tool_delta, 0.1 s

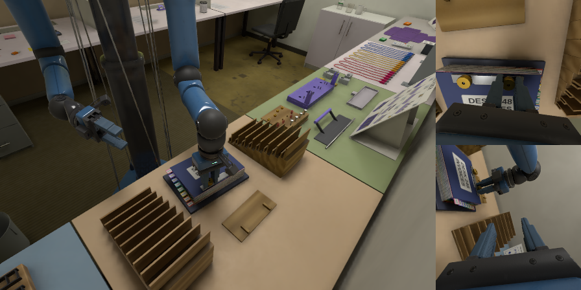R -258 448 491, 88 10 -47, 3 -99 -15, 50. L 3 577 451, 0 100 0, -87 0 -49, 23. Base. Camera 656, 3 68 73, 100 -5 0

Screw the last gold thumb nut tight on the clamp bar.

L500500499500500500515 B500500500
